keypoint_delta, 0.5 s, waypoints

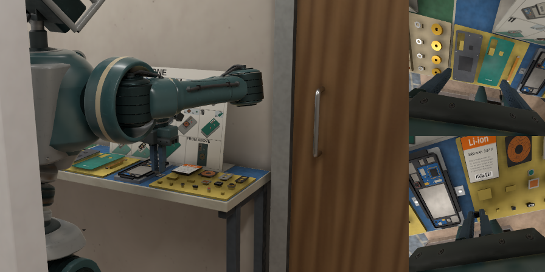R -134 479 1518, 0 100 0, 87 0 -49, 13. L -393 408 1709, 0 100 1, 87 0 -49, 110. Base. Camera 527, 0 25 97, 100 1 0

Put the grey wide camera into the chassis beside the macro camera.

R471500600502500498494500502 L500499501499500499500501500 B500500500
